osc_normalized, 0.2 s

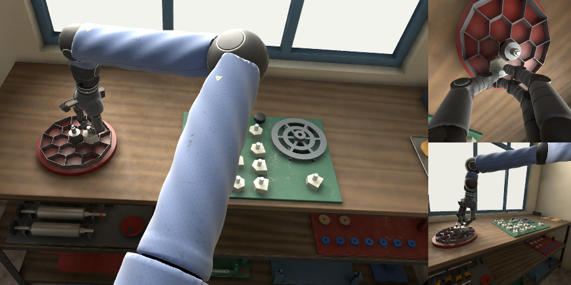R 808 84 90, 9 13 -99, 70 70 15, 0, tips 0 -11 176, 15 16 179, -15 6 176. Base. Camera -4 -320 986, 67 1 -74, 9 -99 7

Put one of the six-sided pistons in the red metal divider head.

[-0.001, 0.002, -0.028, 0.000, 0.000, 0.000, 1.00, 0.000, 0.000, 0.000, 0.000, 0.000, 0.000, 0.000, 0.000, 0.000, 0.000, 0.000, 0.000]
